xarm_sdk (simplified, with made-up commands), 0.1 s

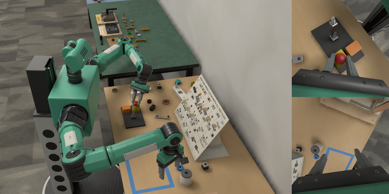R 545 -504 242, 0 0 -100, -71 -70 0, 80. L 353 181 75, -25 -44 -86, -87 50 0, 30. Base. Camera 497 -1443 1325, -4 80 -60, 100 5 -1
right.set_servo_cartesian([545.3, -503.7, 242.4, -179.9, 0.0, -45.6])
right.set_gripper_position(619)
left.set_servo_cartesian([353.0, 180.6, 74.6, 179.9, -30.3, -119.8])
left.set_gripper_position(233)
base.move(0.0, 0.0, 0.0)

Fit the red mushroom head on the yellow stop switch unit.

right.set_servo_cartesian([545.5, -503.7, 242.6, -179.9, 0.1, -45.6])
left.set_servo_cartesian([353.8, 180.9, 65.1, 179.9, -29.9, -119.7])
left.set_gripper_position(159)
